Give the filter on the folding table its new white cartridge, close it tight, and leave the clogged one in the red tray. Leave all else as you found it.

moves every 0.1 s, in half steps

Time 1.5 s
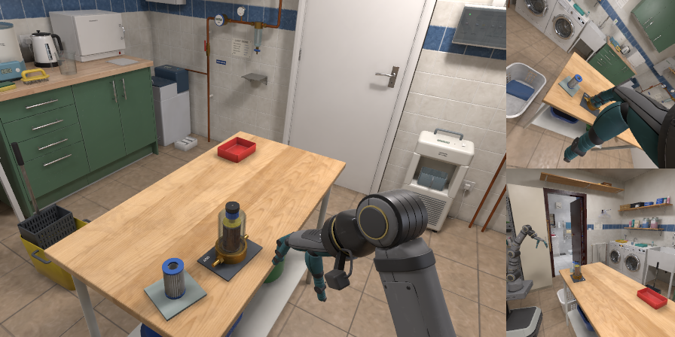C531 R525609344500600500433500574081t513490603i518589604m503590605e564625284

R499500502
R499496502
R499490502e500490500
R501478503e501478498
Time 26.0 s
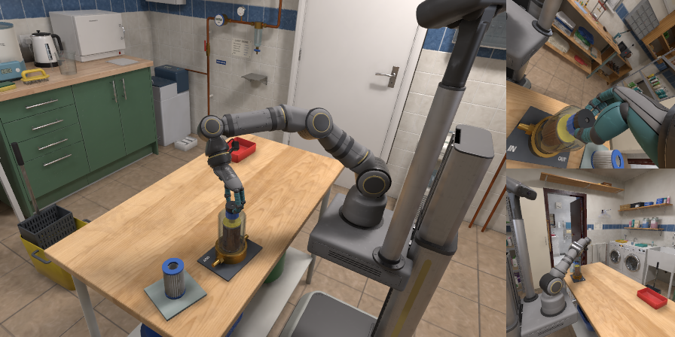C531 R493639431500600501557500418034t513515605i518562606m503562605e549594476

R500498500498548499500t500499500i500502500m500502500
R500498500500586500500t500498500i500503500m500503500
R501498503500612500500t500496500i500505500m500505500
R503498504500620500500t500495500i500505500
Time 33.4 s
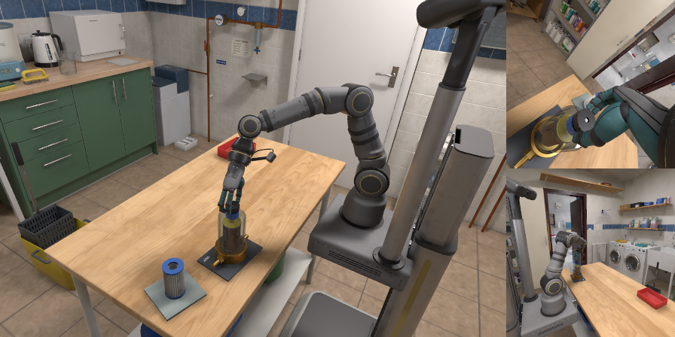C531 R493639430501600500448501415045t513510605i518568606m503568605e577573476

R501498503500614500500
R500498500500606500500
R500496500501598503500
R498496499501596503500
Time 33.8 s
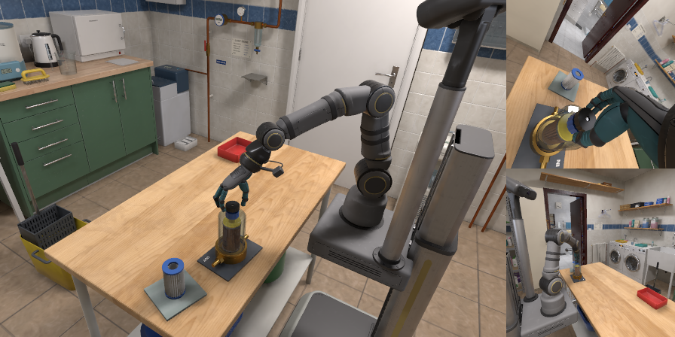C531 R493639431502600500406502466045t513510605i518568606m503568605e586570469

R497496501501596503500
R497496501501604503500
R496498503504612502500
R497498501504620502500
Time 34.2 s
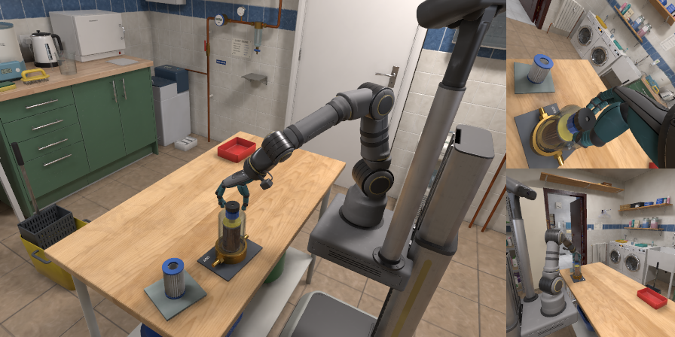C531 R493639430501600499404501529045t513510605i518568606m503568605e583571466

R496498503504622502500
R498498504502622501500
R499498502502622501500
R501500503503622499500
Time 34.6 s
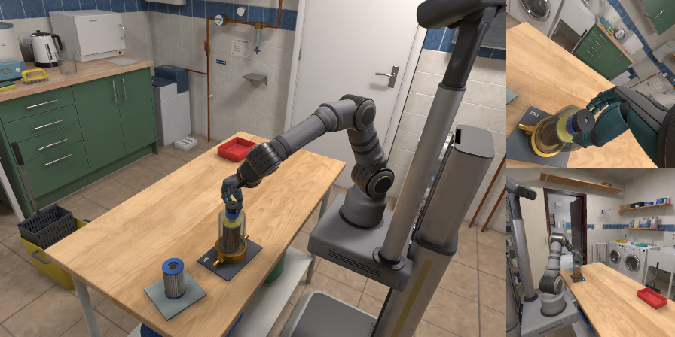C531 R493638430500600499450501587045t513510605i518568606m503568605e569578457

R501500503503620499500
R501500503503586499500
R502500501503546499500
hold
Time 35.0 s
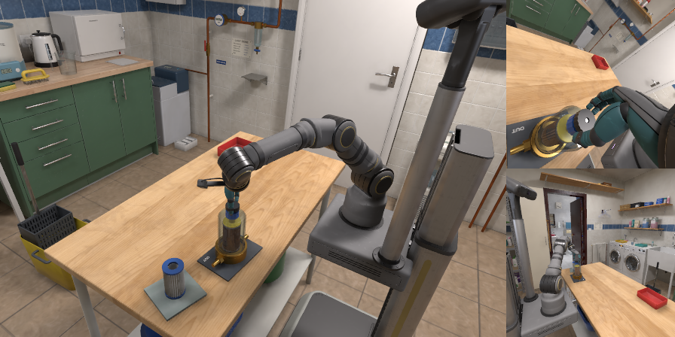C531 R492638430500600500505500600045t513510605i518568606m503568605e558589449

hold
hold
R501500503500502500500t500502500i500498500m501498500
R501498503500506500500t500506500i500495500m501495500
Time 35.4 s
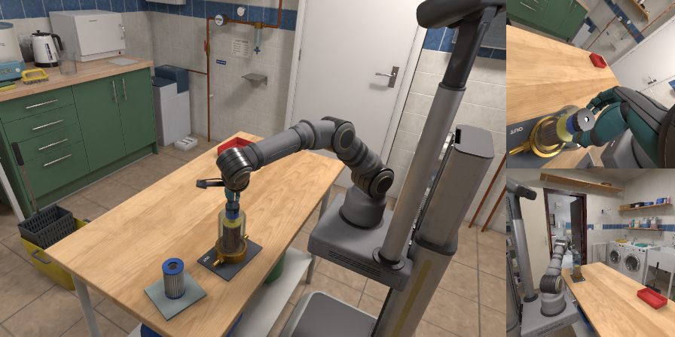C531 R493638430500600500507500600044t513511605i518567606m503567605e558590449

R500498504500510500500
R499498502500510500500t500505500i500495500m500495500
R499500502500504500500t500505500i500494500m500495500
R499500502500490500500t500499500m500495500
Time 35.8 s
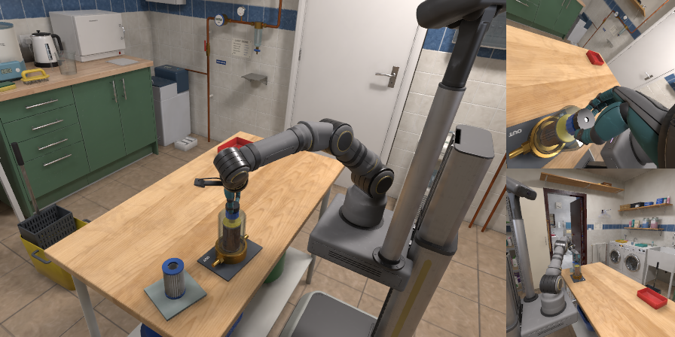C531 R493638430500600501511499599034t512515605i518562606m504562605e557591448

R499500502498452499500t501504499i500497499m500499499
R499498502498412499500t501510498i500494498m500499499
R502498501500384500500t501515497i500492498m500498499
R502498501499376502500m500497499
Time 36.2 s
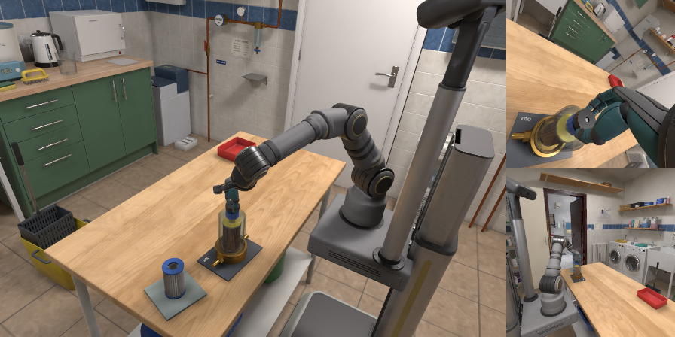C531 R493639430500600500468500595033t512516604i518561605m503562605e565582454

R501498503499376502500i499491498m500495499
R501498503500378500500i499490498
R501498503500378500500
R502498501498378499500
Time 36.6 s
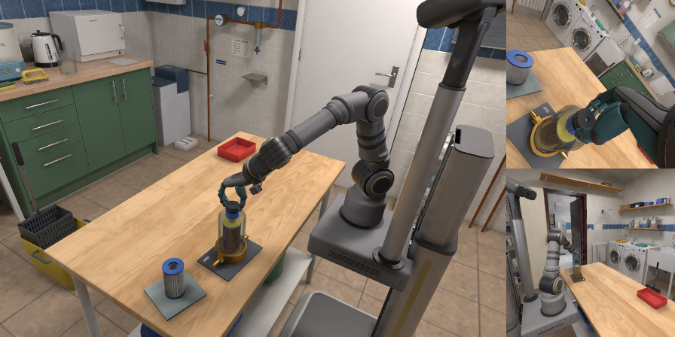C531 R493639430500600501407500536032t513517604i518561605m503561605e580572464

R502498501498386499500
R502498501498396499500
R501498503498402499500
R501498503498406499500
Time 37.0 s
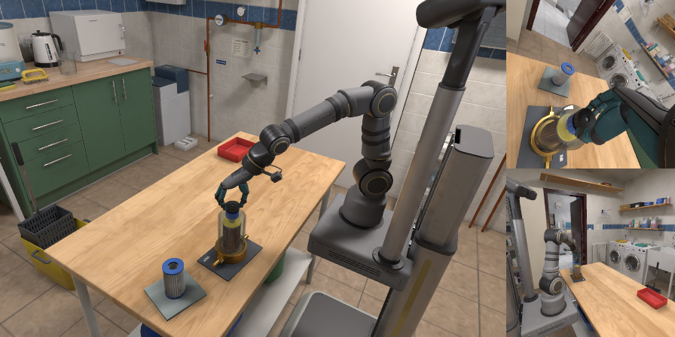C531 R493639430501600501404501471032t513517604i518562605m503561605e587570469

R499498502497404501500
R499498502498398499500
R499498502496386498500
R499498502496378498500e412534549
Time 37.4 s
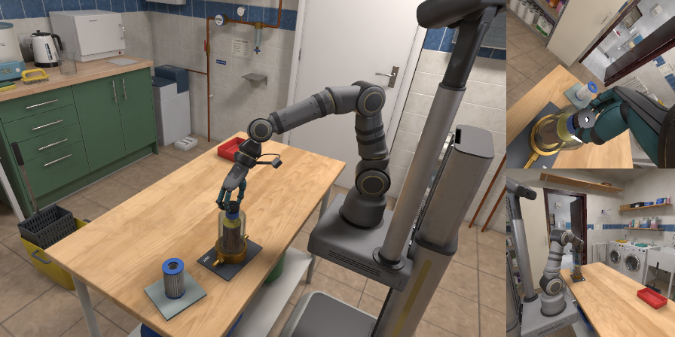C531 R493638431500600502441501419032t513517604i518562605m503561605e581571473

R499498502496376498500
R499496502496376498500
R500496500496376498500
R501498503499376497500t499513497m501496499
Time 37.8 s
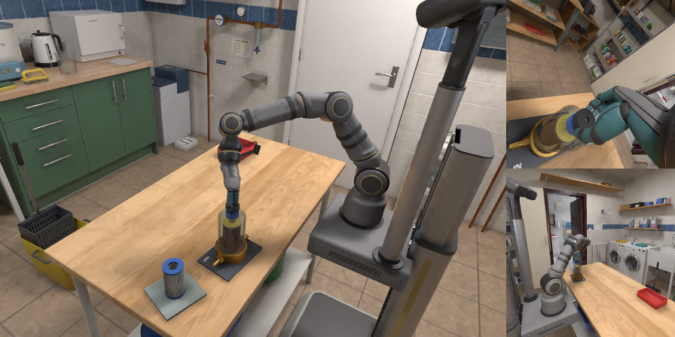C531 R493638430499600500515500401032t513517604i518561605m503561605e562581480

R501498503501378498500
R501498503501410498500
hold
hold
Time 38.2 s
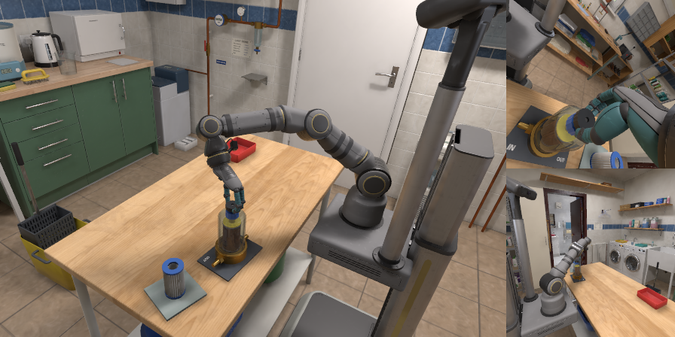C531 R493638431500600500560500420032t512517604i518561605m504561605e548595476

R501498503500498500500
hold
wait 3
R501498503500504500500t500508499i500494499m500497499
R501498503500508500500t500501500i500499500m500499500
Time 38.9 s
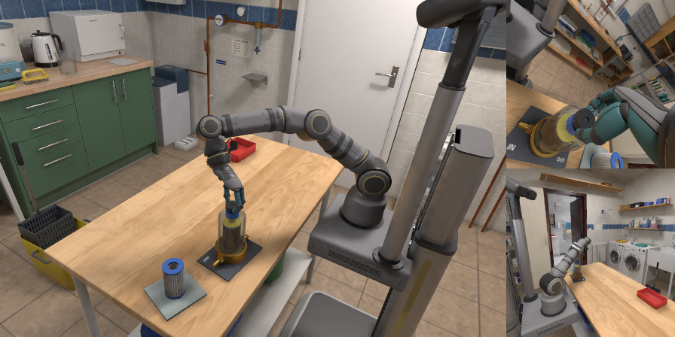C531 R493638431500600500560500420032t512517604i518561605m504561605e548595475

R501498503500510500500t500499500i500501500m500501500
R501498503500516500500t500499500i500502500m500502500
R502498501500548500500t500498500i500502500m500502500
R502498501500586500500t500498500i500503500m500503500
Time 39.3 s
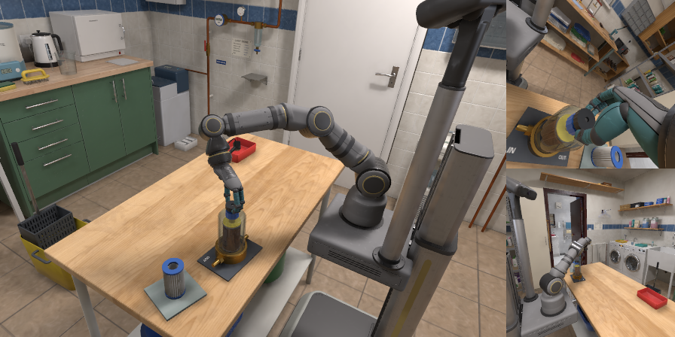C531 R493638430500600500549500413036t512514604i518563605m503563605e551592478

R504498502500612500500t501495500i500505500m500505500
R501498503500620500500
R501498503499622502500t501498500
R499498502499622502500
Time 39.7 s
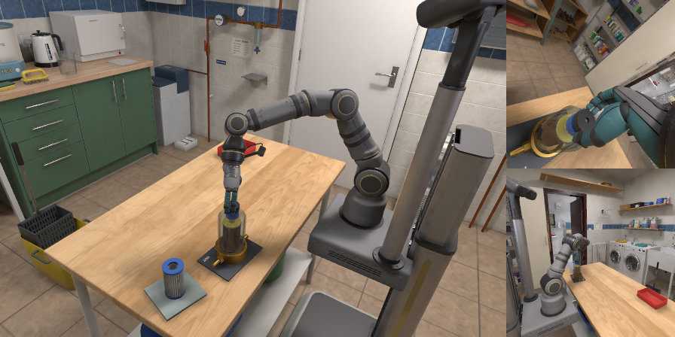C531 R493638430501600501480501402045t512510604i518568605m503568605e568577479

R501500503499622502500
R501500503499618502500
R501498503499612502500
R500496500500604500500
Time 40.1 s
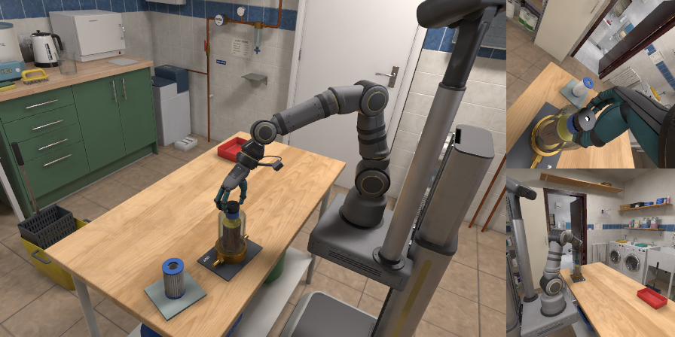C531 R493639431501600501424501435045t512510604i518568605m503568605e584570472

R501496498500598500500
R500498500500596500500
R497498501501598503500
R497496501503606504500
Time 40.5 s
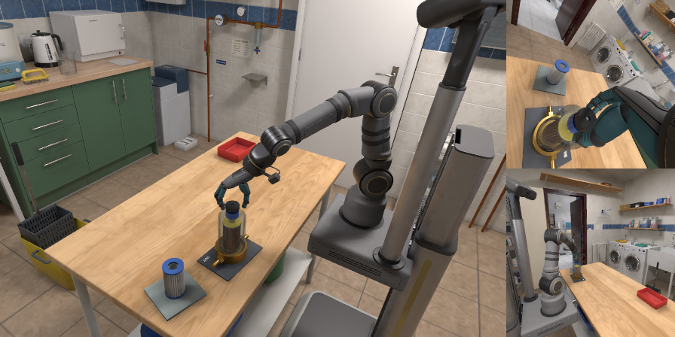C531 R493639430502600499400502491045t513510604i518568605m503568605e586570468

R497498501503614504500
R496496503504620502500
R496498503502622501500e426538447
R497498501502622501500
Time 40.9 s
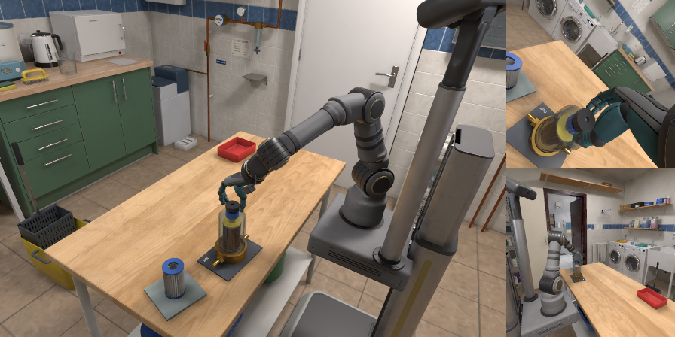C531 R493638431501600499424501565045t513510604i518568605m503568605e576574462

R500500500502622501500
R501500503503622499500
R501500503503614499500
R503500504503578499500
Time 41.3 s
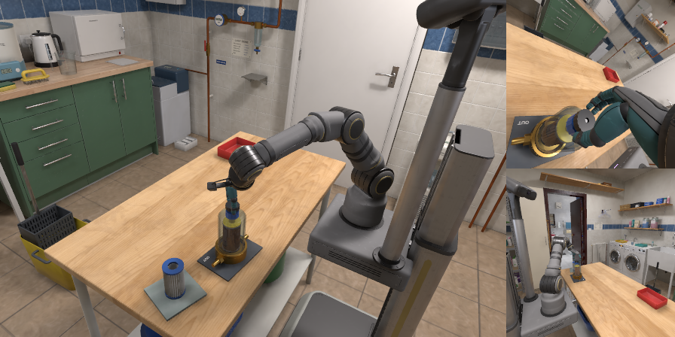C531 R492638430500600499489501599045t513510604i518568605m503568605e562585451

R504500502503538499500
hold
hold
R499500502
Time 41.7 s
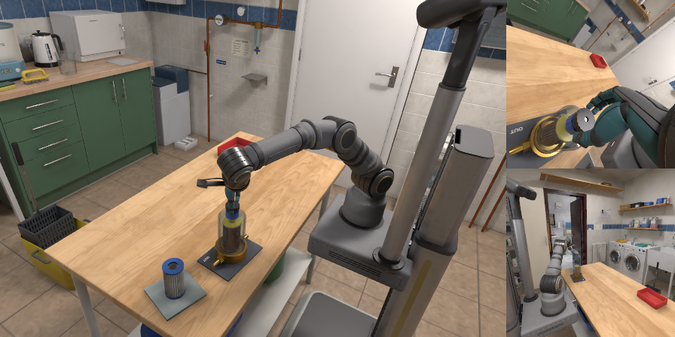C531 R493638430500600500506500600045t513510604i518568605m503568605e559589449

Rt500504500i500497500m500497500
R499500502500504500500t500506500i500492500m500495500
R501498503500508500500i500495500m500495500
R501498503500510500500t500505500i500495500m500495500
R499498502500510500500t500504500i500499500m500495500
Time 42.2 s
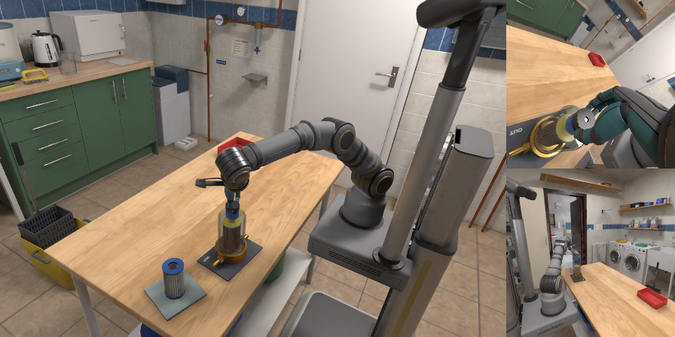C531 R493638430500600500510500600035t513515605i518563606m503563605e558590448

R499500502500504500500t500501500i499498500m500499500
R499500502500490500500t501506499i499495499m500499499
R501500503498452499500t502512497i499491498m500497498
R501498503498412499500t502511498i500492498m500497499
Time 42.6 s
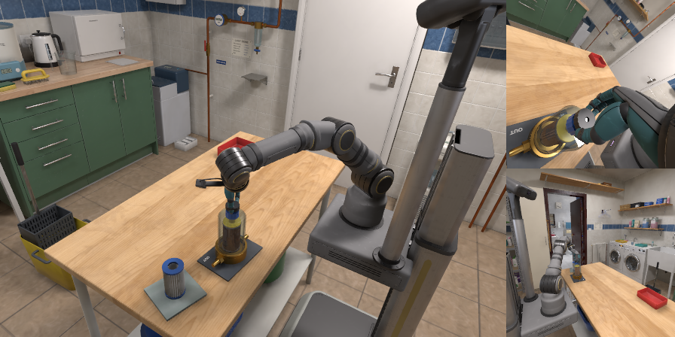C531 R493638430500600500502500600032t512517604i517562605m503562605e559589449

R501498503500386500500t501511498i500491498m500495499
R499498502500378500500t501512498
R499498502500376500500t501513497i500490498
R500498500498376499500
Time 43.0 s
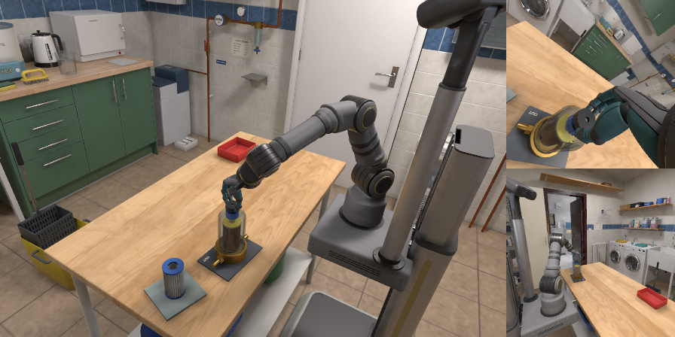C531 R493638430501600500435500576032t513517604i518561605m503561605e573576458

R502498501497376501500
R502498501497378501500
R502498501499386502500
R502498501500396500500
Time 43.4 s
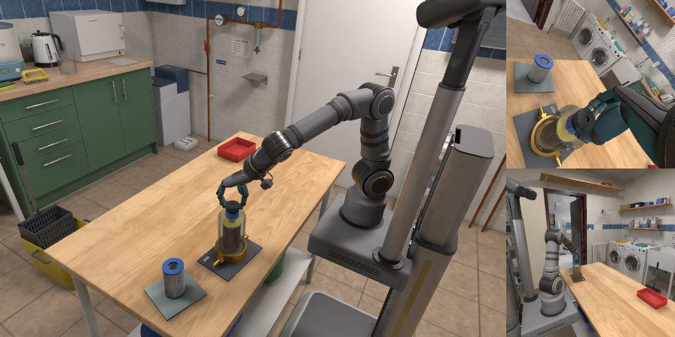C531 R493638431501600500400501510031t513518604i518562605m503561605e586570467

R502498501500402500500
R499498502498404499500
R499498502497404501500t500512498m501495499
R500498500498396499500
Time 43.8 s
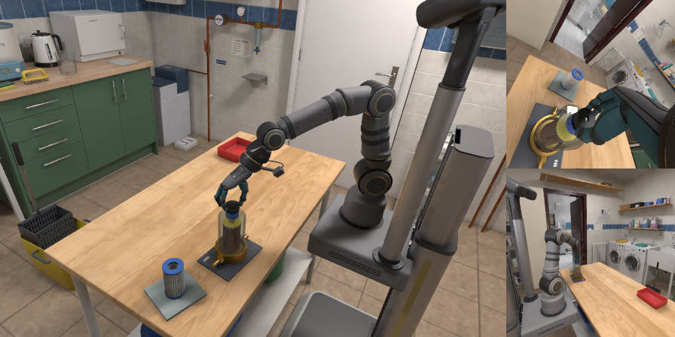C531 R493638431500600501413501451031t513518604i518562605m503561605e586570470

R500498500496386498500e433520539
R500498500496378498500
R500498500496376498500
R502498501498376499500
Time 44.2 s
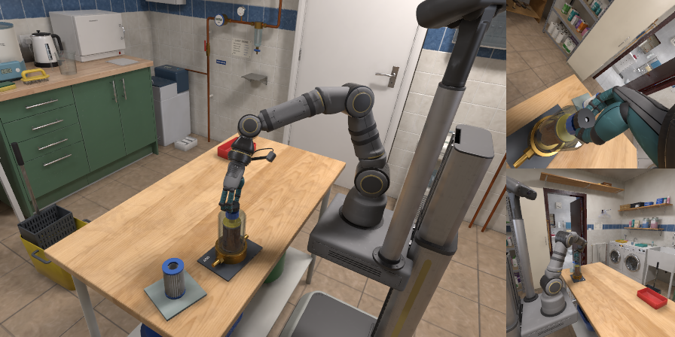C531 R493638431500600501458501409031t512517604i518561605m503561605e572575477

R501498503498376499500
R501498503498376499500
R501498503498378499500
R501496503501412498500
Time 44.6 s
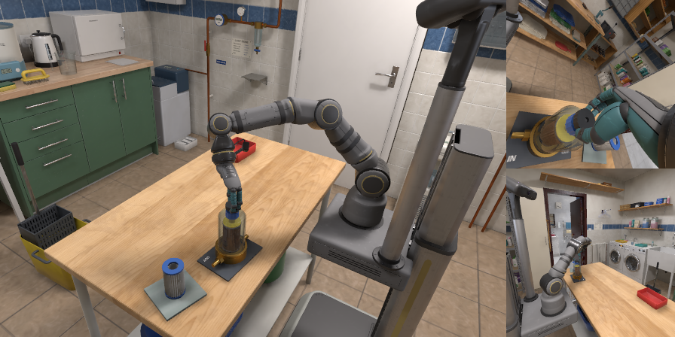C531 R493638430499600500534500406032t512517604i518561605m503561605e553589478

R501494503501454498500
hold
hold
hold
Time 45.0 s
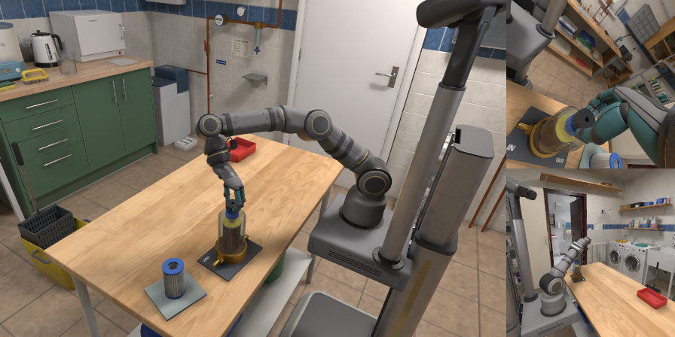C531 R493637431500600500561500421031t512517604i518561605m503561605e548595475

R502494501500516500500
R501488503500530500500
R501476503500540500500
R501466503500542500500
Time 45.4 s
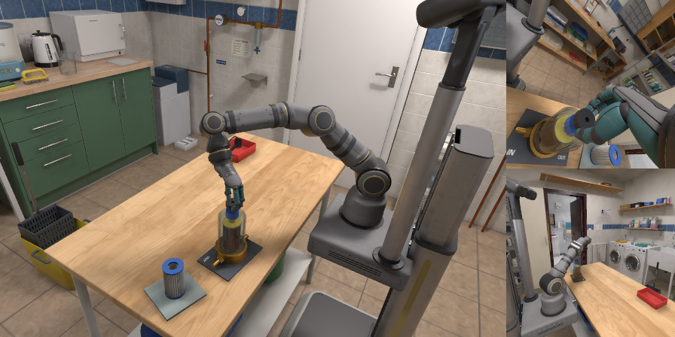C531 R493636431500600500551500414031t512517604i518561605m503561605e551591477

R497452507500542500500
R489446515500542500500
R469464536499542502500
R451492556499542502500
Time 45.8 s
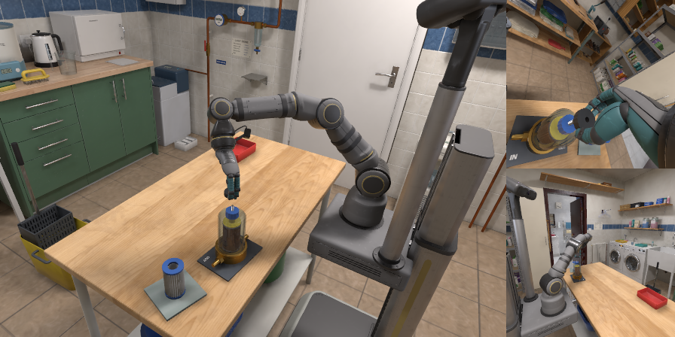C531 R491628433500600500524500403031t512517604i518561605m503561605e556586478

R435524575500542500500
R429548579500542500500
R432568578500542500500
R437580572499542502500
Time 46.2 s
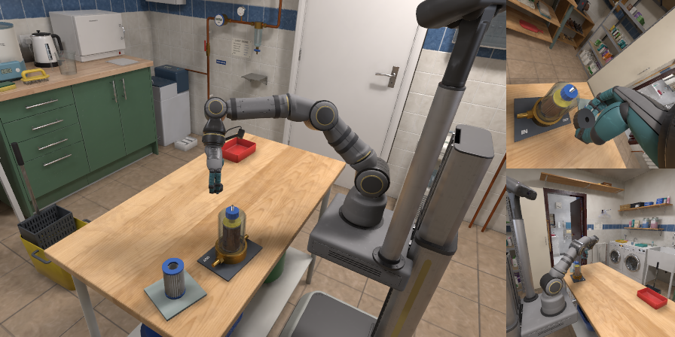C531 R478635446500600500497500400031t512517604i518561605m503561605e553590483

R448592562500542500500
R456602550500542500500t502514497m500496499
R468610538502542501500
R475610528501542503500
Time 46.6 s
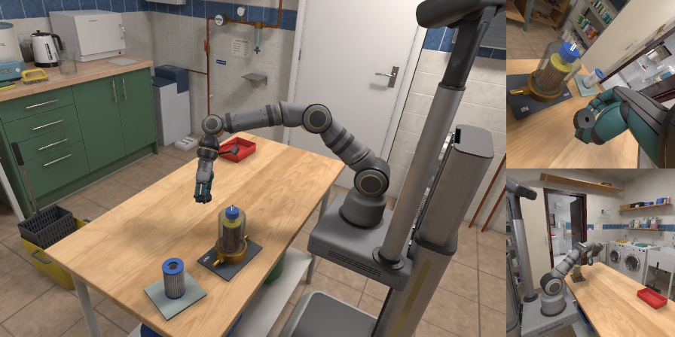C531 R470653456501600500471500404031t512517604i518561605m503561605e551594487

R487606518501542503500
R492598512499542502500
R497586505500540500500
R499572502500542500500
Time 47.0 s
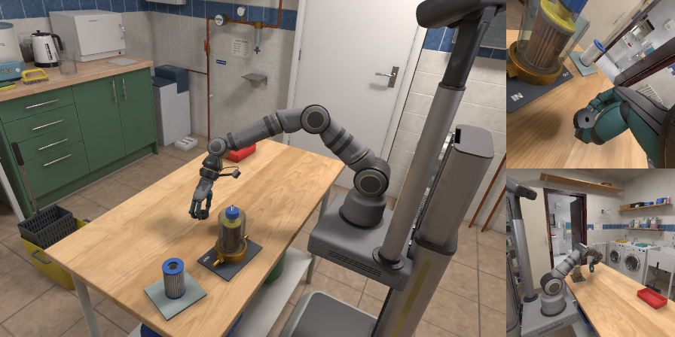C531 R467671458501600500447500415031t513517604i518561605m503561605e551595489

R500558500502542501500
R502546501501540503500
R502530501501534503500
R501520503499526502500
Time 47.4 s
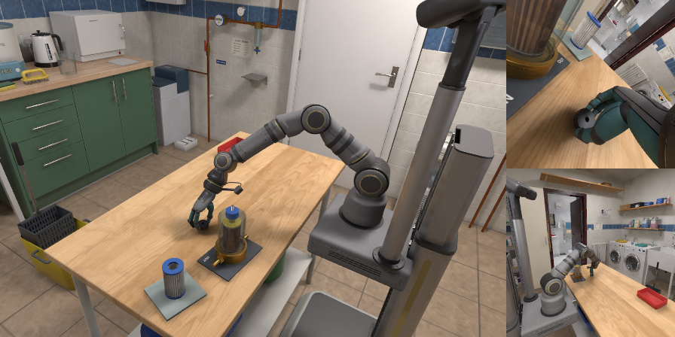C531 R467681458500600500428500431031t513517604i518561605m503561605e551594488

R501512503500516500500
R502508501
hold
hold
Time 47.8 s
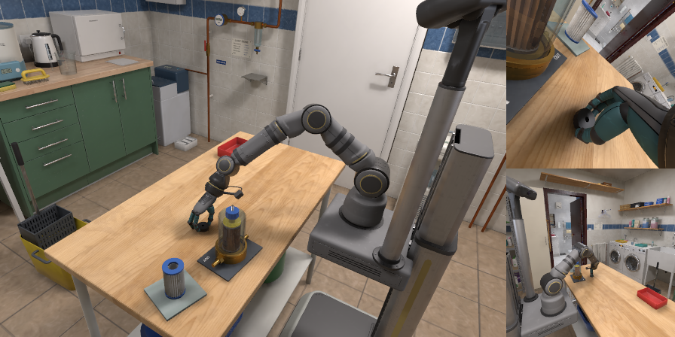C531 R467683459500600500423500436031t513517604i518561605m503561605e551594487

hold
hold
hold
R500498500
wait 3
R502498501500504500500t501511498i499493499m500497499
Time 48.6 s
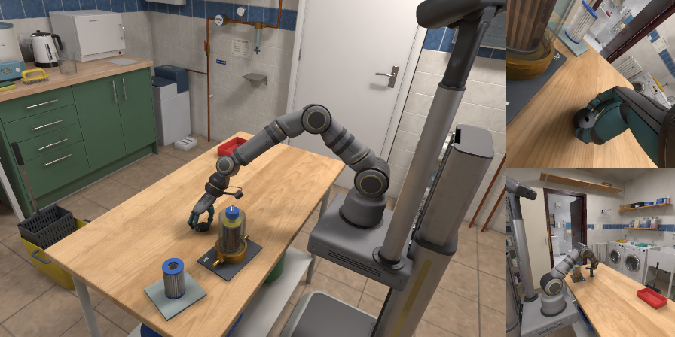C531 R467682458500600500423500436031t513517604i518561605m503561605e551594487

R502498501500508500500t500504500i500498500m500499500
R500498500500510500500t500499500i500501500m500501500
R499498502500510500500t500499500i500501500m500501500
R501494503500510500500t500498500i500502500m500502500
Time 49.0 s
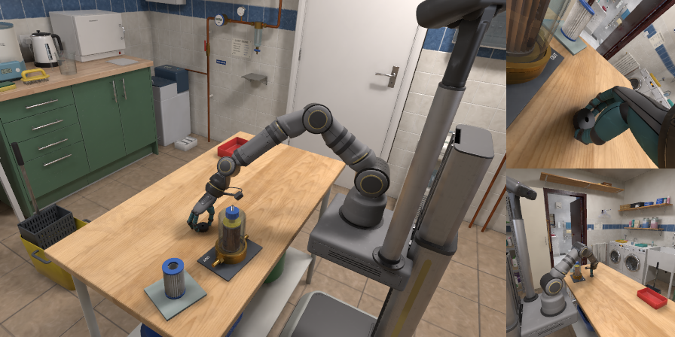C531 R467682458500600500420500441035t512515605i518563605m503562605e552593486

R502488501500512500500t500498500i500502500m500503500
R502476501500512500500t500494500i500505500m500506500
R500464500500512500500t500490500i500511500m500511500
R502448501500512500500t500486500i500515500m500515500
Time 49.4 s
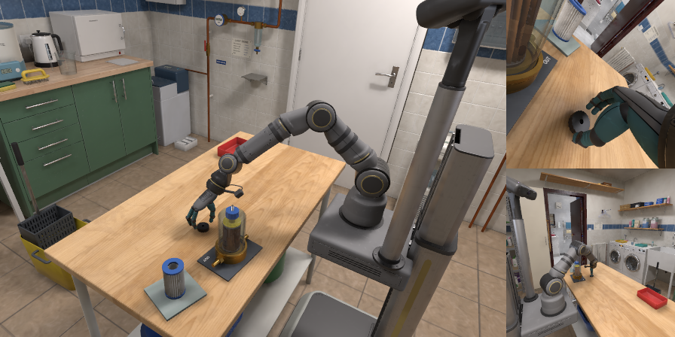C531 R467678458500600500415500447050t512508605i518571606m503570605e554590483

R504430497500512500500t500487500i499513500m500513500
R510412494500512500500
R517398484500512500500
R526392473500512500500
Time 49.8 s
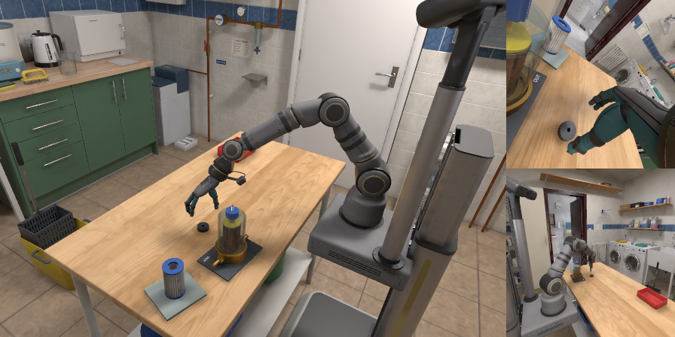C531 R469662456500600500412500453071t512497605i518581606m503581605e560582478

R534392465500512500500
R541398455500512500500
R549404448500512500500
R556414438500512500500t501501500
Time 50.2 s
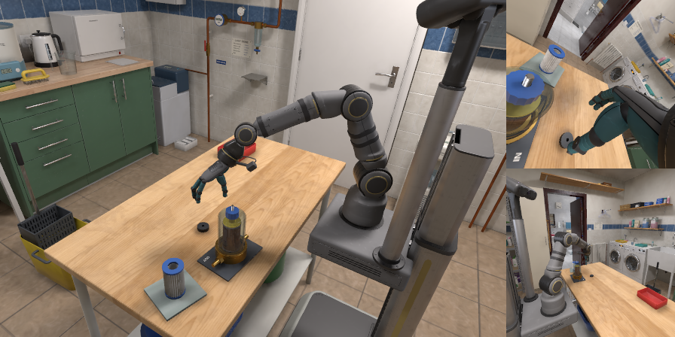C531 R476646449499600500409499459072t512497605i518581606m503581605e573574472

R560422435499512497500
R560438435499512497500
R558452439501512498500
R549472448500512500500
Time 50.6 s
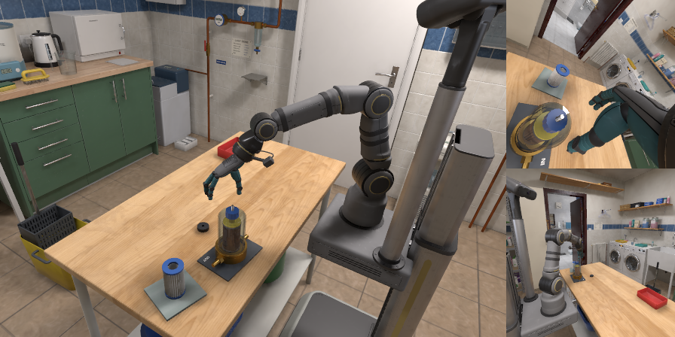C531 R488633436500600500405500467070t513498605i517581606m503581605e584570468

R540486457500512500500
R526500473498510499500
R517508484498508499500
R507510495
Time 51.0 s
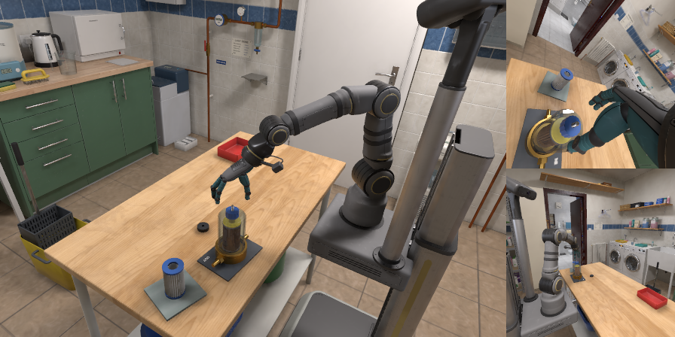C531 R493633430500600500404500473070t513498605i517581606m503581605e589569468

R503508499500502500500
hold
hold
hold
R499518502t500502500i500498500m501497500
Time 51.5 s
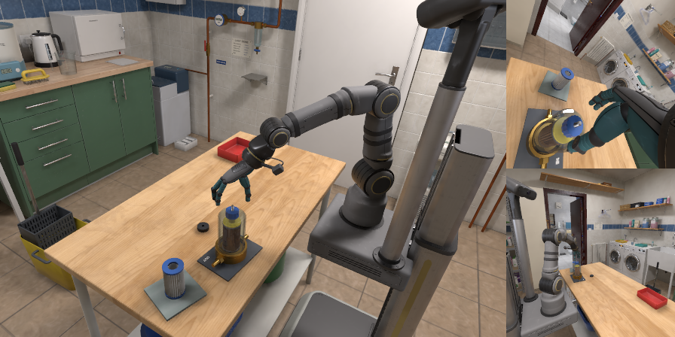C531 R493634430500600500403500474070t513498605i517581606m503581605e589569468

R499536502t500507500i500493500m501492500
R501548503t500511500i500489500m500488500
R501546503t500510500i500489500m500488500
R500532504t500510500i500490500m500488500
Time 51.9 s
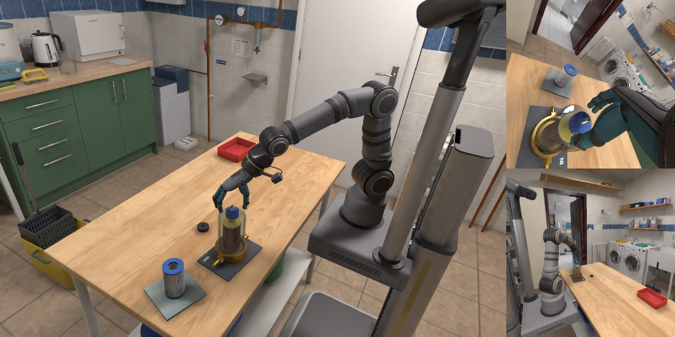C531 R493641430500600500403500474051t513507605i517571606m503570605e587570467

R500518504t500510500i500489500m500488500
Rt500510500i500489500m500493500
Rt500510500i500494500m500495500
Rt500499500i500498500m500499500
